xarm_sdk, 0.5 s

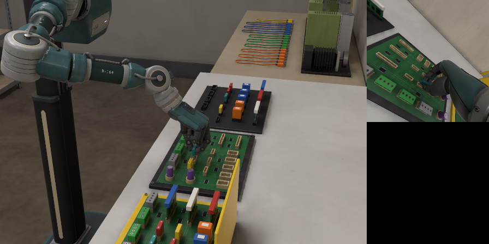R 518 -317 61, 1 -1 -100, 100 9 1, 3, tips 16 38 125, 23 57 125, 7 56 126, -10 43 56, -22 41 51. Base. Camera 792 -1431 697, -24 87 -44, 96 26 0
arm.set_servo_cartesian([517.9, -317.0, 61.2, 179.2, 0.4, 95.0])
arm.set_gripper_position(28)
arm.move_thumb(15.6, 38.1, 125.0)
arm.move_index(23.0, 56.9, 125.4)
arm.move_middle(6.9, 55.7, 125.6)
arm.move_ring(-9.8, 42.6, 55.7)
arm.move_little(-21.9, 41.4, 50.8)
base.move(0.0, 0.0, 0.0)

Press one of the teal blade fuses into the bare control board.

arm.set_servo_cartesian([517.4, -316.8, 51.9, 179.3, 0.3, 95.3])
arm.set_gripper_position(0)
arm.move_thumb(15.6, 62.1, 115.0)
arm.move_index(21.7, 44.9, 120.7)
arm.move_middle(5.2, 42.2, 118.6)
arm.move_ring(-9.9, 42.0, 55.9)
arm.move_little(-21.5, 41.4, 50.8)
